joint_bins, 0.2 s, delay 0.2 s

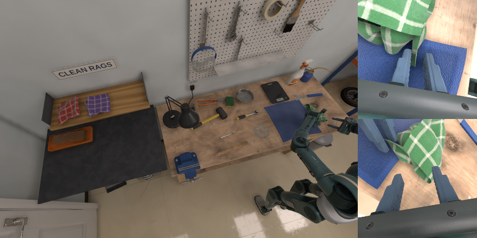R joints 75 71 -102 130 -159 55 -149, 457 -253 74, 71 7 -70, 59 -62 53, 45. L joints 67 -4 -84 53 89 -52 -41, 509 -176 10, 1 -59 -81, -100 -1 -1, 20. Torso joints 473. Base. Camera 169 933 1218, 47 -8 -88, -24 -97 -4

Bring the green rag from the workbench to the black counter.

127 129 128 126 125 124 129 83 128 128 128 128 128 128 128 0 128 128 128 128
